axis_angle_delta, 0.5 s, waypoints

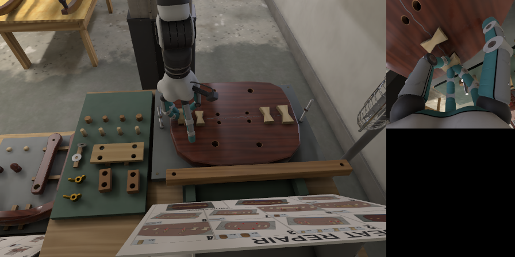R 502 64 920, 0 0 -100, -1 -100 0, 10, tips 0 -15 146, 89 -29 145, 7 9 146, -7 10 146, -89 -29 145. Base. Camera 958 70 1435, -61 4 -79, 6 100 1

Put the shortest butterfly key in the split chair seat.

position: 0.0 -0.2 -0.4; rotation: 0.39 -0.32 -0.86 0.9; gripper: 0.0; thumb: 0.0 1.1 -0.6; index: 0.0 -0.1 0.0; middle: 0.1 -0.9 -0.4; ring: -0.1 -0.7 -0.2; little: -0.1 0.0 0.0
base: 0.0 0.0 0.0
